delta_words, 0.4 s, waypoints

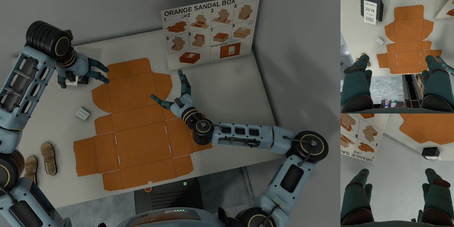R -5 835 286, -49 36 79, -75 29 -59, 112, tips 19 -66 131, 19 66 131, -19 66 131, -19 -66 131. L -266 700 273, 0 100 0, 99 0 13, 112, tips 19 66 131, 19 -66 131, -19 -66 131, -19 66 131. Base. Camera 1118, 0 98 22, 100 0 0

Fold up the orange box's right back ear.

R right 81 down 36 away 22 tipnear 34 cw 29 tipright 4t500500500i500500500m500500500r500500500 L away 1 B500500500
